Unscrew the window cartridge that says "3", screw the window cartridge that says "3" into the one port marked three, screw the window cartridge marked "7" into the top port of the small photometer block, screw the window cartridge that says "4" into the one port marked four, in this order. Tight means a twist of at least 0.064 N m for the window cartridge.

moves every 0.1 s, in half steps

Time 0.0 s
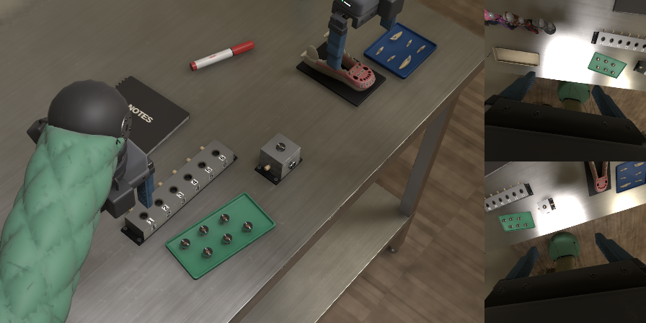C554 R552716460500600500572500569110e671680496 L465727386500600500572500569110e447693263

R503498500500500500460 L503496500
R500498500500528500460
R496502498500572500460e493482493 L501496499
R492508497500598500460 L500496497
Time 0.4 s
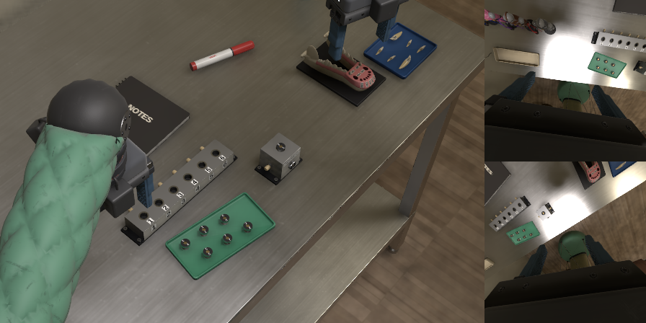C554 R551717460500600500588500548074e671678495 L465727386500600500572500569110e447693263

R485514495500604500460e483474488 L500494494
R477522496500606500460e476470486 L497492494
R470530498501606501474e468472486 L496490493
R466538496501604501500e461476487 L495488491
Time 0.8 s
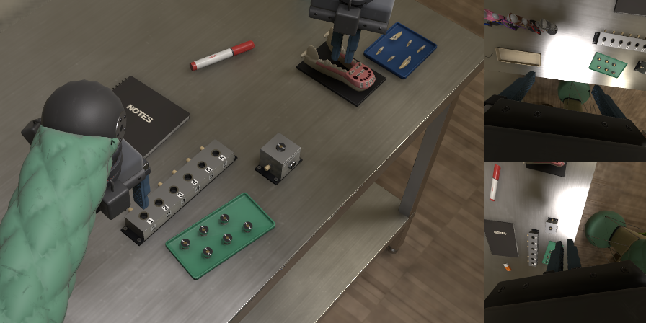C554 R545723459500600500592500461009e668671492 L463726385500600500573500569110e447694262

R463548496500606500500e455476487 L495488491
R462554495500606500500e452478487 L493486490
R462560495501604501500e449480487 L492486488
R463562496501606501500e447480487 L492484488
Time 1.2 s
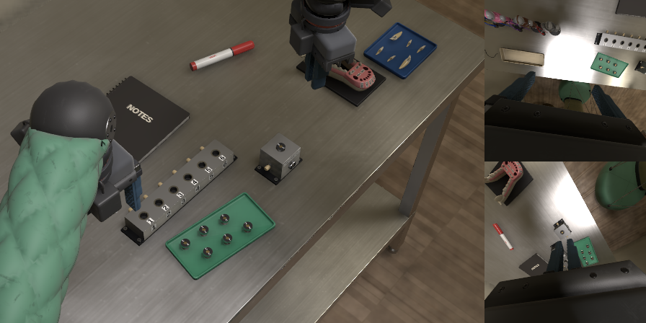C554 R537735458501600500544499410009e659665488 L461724383500600500572500569110e448694260

R469562496501604501500e448480486 L493484490
R472564496501606501500e445482483 L492484488
R476564498501606501500e445482483 L492484488
R479560498500606500500e445480480 L492484488
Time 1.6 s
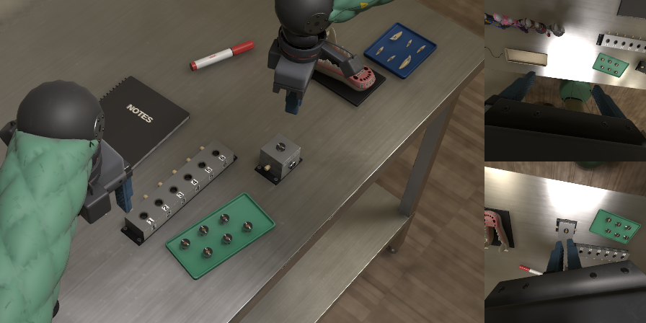C554 R529751458501600500456500410009e649660484 L458721380500600500572500569110e448694258

R484556498500606500500e447476476 L493486490
R490548498501604501500e453476473 L493488490
R493542498501604501500e453472470 L493486490
R496538498501606501500e452470466 L495486491
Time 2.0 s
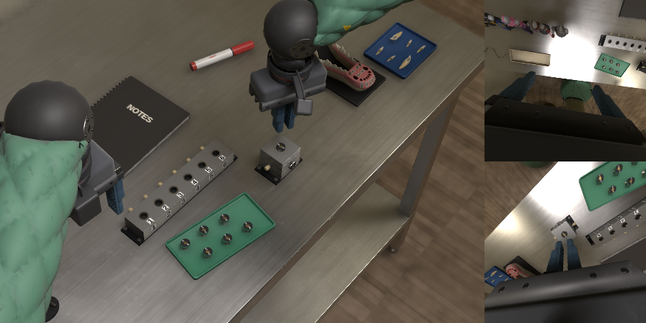C554 R526761457500600500409500459009e640653478 L456719378500600500573500569110e449694256

R497534500500608500500e452468460 L496488493
R500526500500604500500e452468457 L496492493
R501520499500606500500e452464452 L497490494
R503514500500586500500e463480469
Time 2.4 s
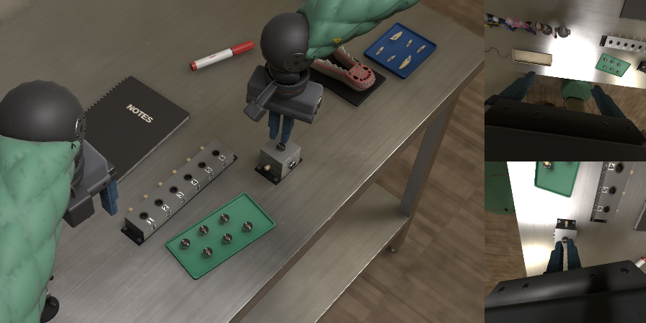C554 R525768457500600499408501539009e632643467 L455717377500600500572500569110e449694255

R503508500500554500500e479508501 L501494499
R504504502500526500500e488520517
R504500502500510500500
R503498500
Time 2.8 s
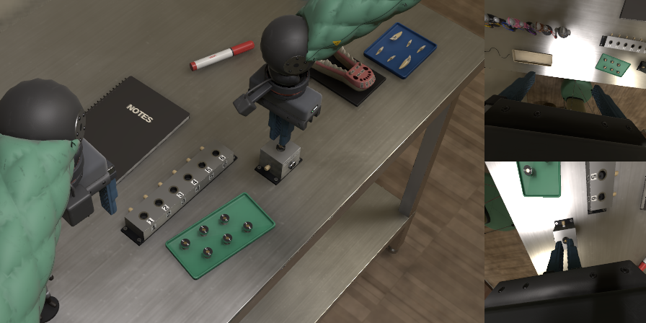C554 R526770458500600499422501562009e631643467 L455717377500600500572500569110e449694255

hold
hold
hold
hold
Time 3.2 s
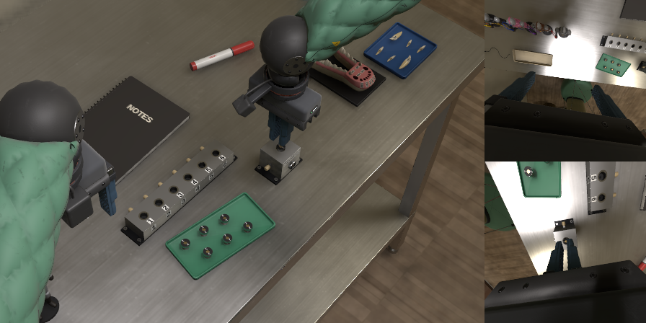C554 R525769457500600500422501562009e631643467 L454717376500600500572500569110e449694255

hold
hold
R504496499 L504494499
L507494499
R506496500
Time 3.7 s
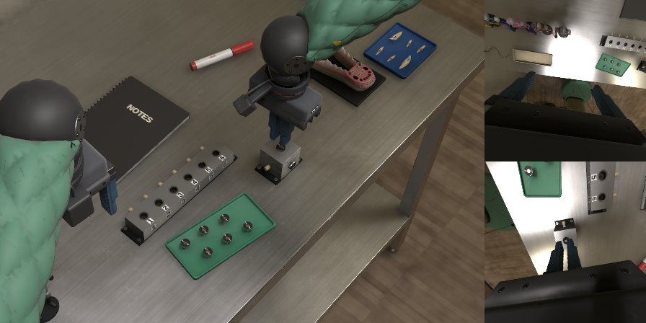C554 R526769457500600500422501562009e631643467 L455717376500600500572500569110e449694255

hold
L503496500
hold
R503500500501504501500e488514511 L503496500
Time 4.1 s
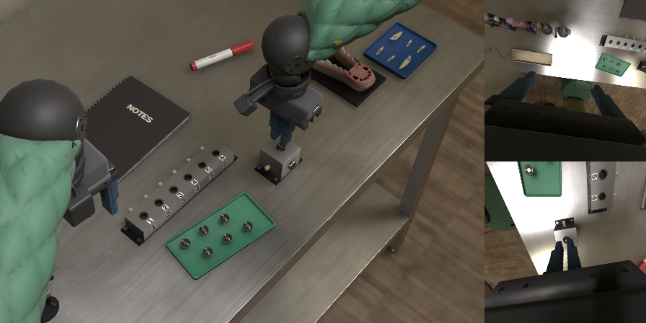C554 R526769457500600500422501562009e631643467 L455717376500600500572500569110e449694255

R506506503501518501500e492522518
R508514506500530500500e492532527
R507524507500534500500e489538532
R505528506500536500500e482532525
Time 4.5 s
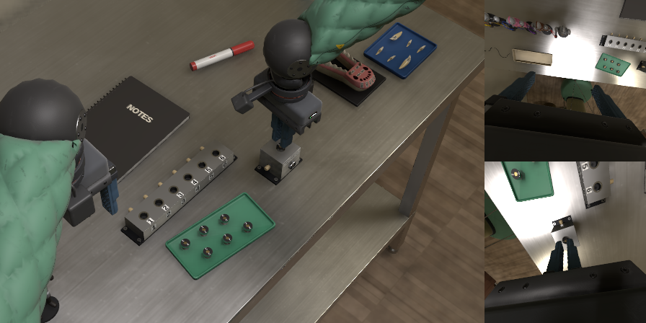C554 R527773459500600500435500576009e632647471 L455716376500600500572500569110e449694255

R506526503500540500500e476516506
R503518500500536500500
R501510499501520501500
R503514500
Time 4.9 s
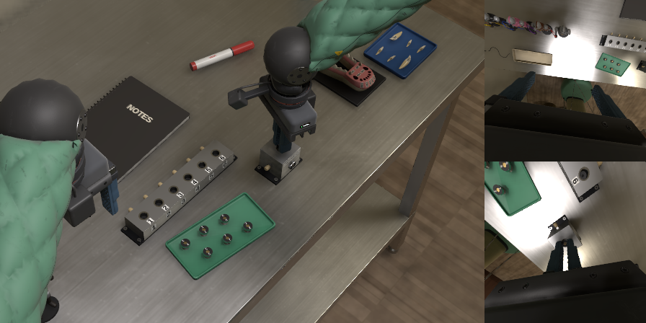C554 R527776459500600500455500589009e630647470 L455716376500600500572500569110e449694255

hold
hold
R501516499499454499500
R501518499499408499500e512580571
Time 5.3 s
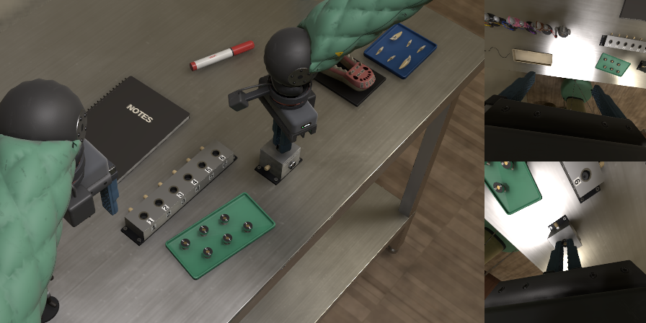C554 R527776459500600501444499583009e631649472 L455717376500600500572500569110e449694255

R503518500497392500500e520600586
R506518500499392501500e512586565
R504518499500390500500
R504516499500390500500
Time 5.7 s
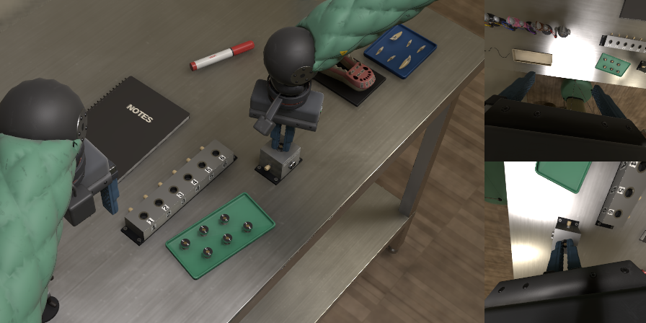C554 R527776459500600500404500526009e637664485 L455717376500600500572500569110e449694255

R503516500500390500500 L501496499
R506516500500390500500e496554531
R506516500500392500500e498548527
R506516500500390500500e496550525
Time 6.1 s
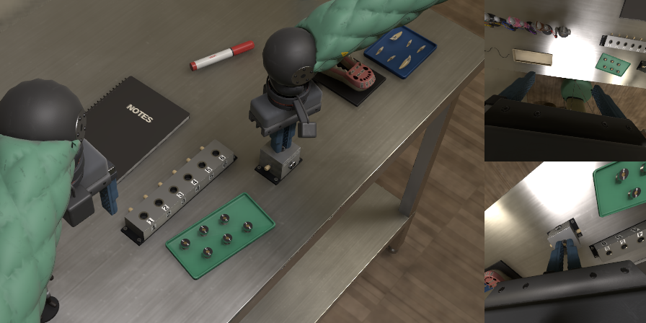C554 R527776459500600500421500439009e640673491 L455716376500600500572500569110e449694255

R504516502500388500500e495552524
R504516502500388500500e495550524
R504514502500390500500e494548522
R504514502499392499500e494546520
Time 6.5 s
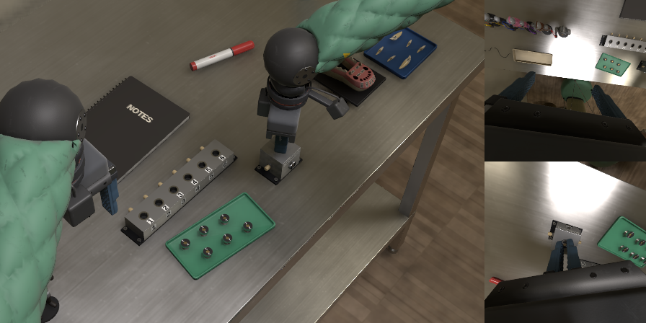C554 R527776459500600501490501400009e641681495 L455716376500600500572500569110e449694255

R504514502499390499500e495546518
R504514502500390500500e495544518
R504514502500388500500e494544517 L504496502
R503514500499392499500e492542515
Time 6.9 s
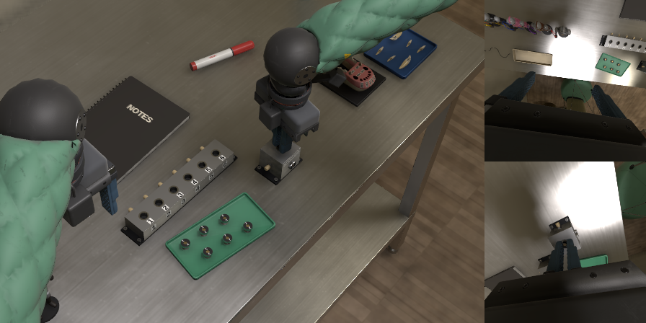C554 R527776459500600501567501425009e643688498 L455716376500600500572500569110e449694255

R503514500499390499500e491540514
R503512500500392500500e493538512
R503512500500392500500e491538511
R503512500499392499500e491538511
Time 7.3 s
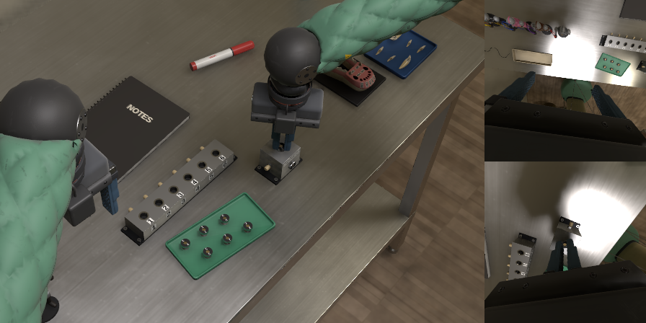C554 R527776459499600501600501498009e643694501 L455717376500600500572500569110e449694255

R503512500499390499500e491536511
R504512499499392499500e490534510
R504512499500392500500e491532508
R504512499500390500500e491534508
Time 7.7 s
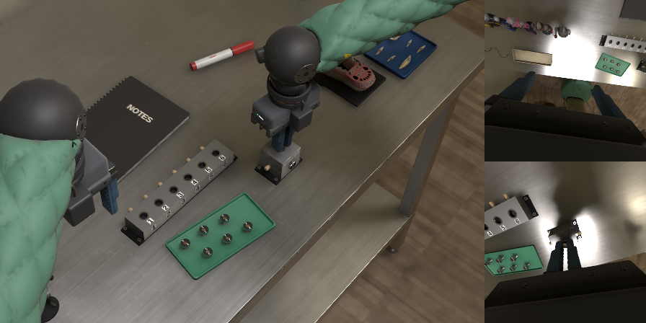C554 R527776459499600500570500572009e644698502 L455716376500600500572500569110e449694255

R504512499500390497500e488534508
R504512499500398497500e487532507
R504512499500436500500e490522504
R504512499500476500500 L503496500
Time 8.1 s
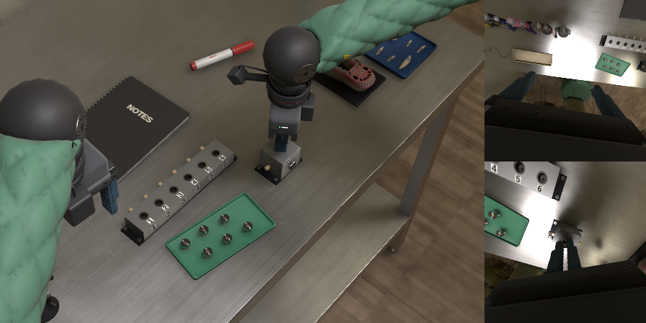C554 R527776459499600500509500600009e644702503 L455716376500600500573500569110e449694255

hold
hold
R506502497
R506494497499506499513
R504492499500544500500
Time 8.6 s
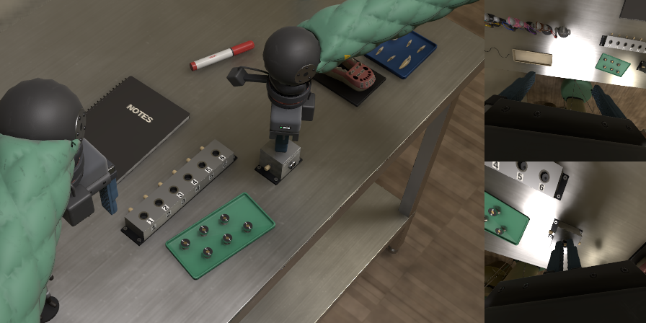C554 R527776459500600500510500600009e644702503 L455717376500600500572500569110e449694255

R503490500500584500500e493486496
R504492499500602500500e490480493
R503494500500608500500e492482494
R503498500500606500500
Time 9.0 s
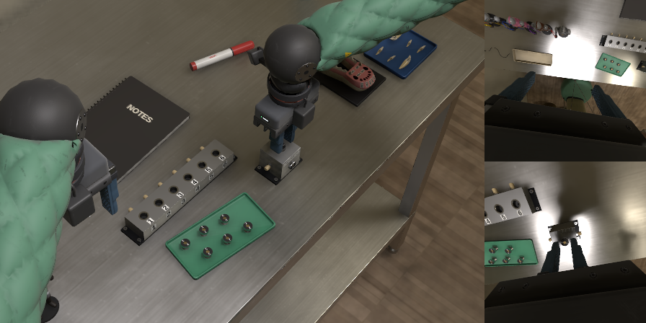C554 R527775459500600500574500567022e644697502 L455716376500600500572500569110e449694254

R503500500500606500500e489484494
R503498500499608501500
R501496499499606501500e489480491
R503498500500608500500
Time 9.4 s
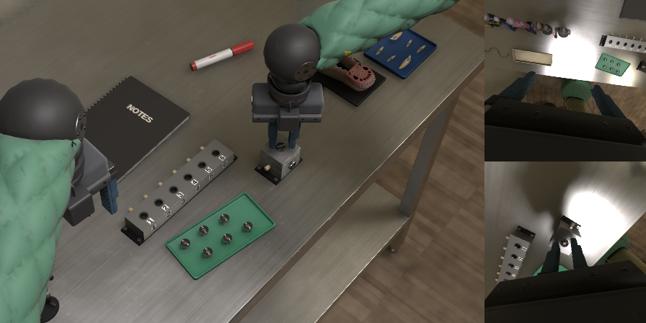C554 R527775459500600499600500492022e644692500 L455716376500600500572500569110e449694255

R503496500501606501500e488478490
R503498500500608500500
R503496500500606500500e488478490
R503498500500606500500
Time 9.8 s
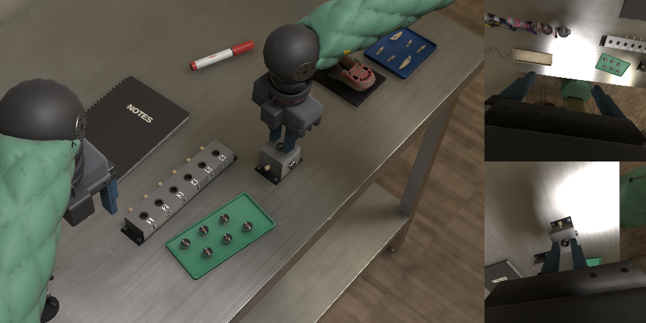C554 R527775459500600500562500421022e643686498 L455716376500600500572500569110e449694255

R503498500500606500500e485474487
R503498500500608500500
R501496499501606501500e485472484
R503498500500608500500
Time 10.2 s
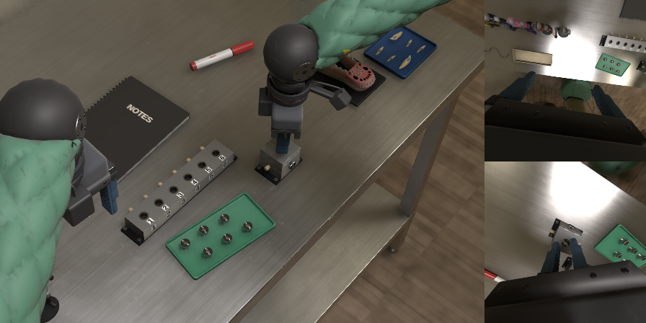C554 R527775459500600500495500400022e642679494 L455716376500600500572500569110e449694255

R503496500500608500500e482468481
R503500500500606500500
R503502500500608500500e478468479
R503502500500608500500
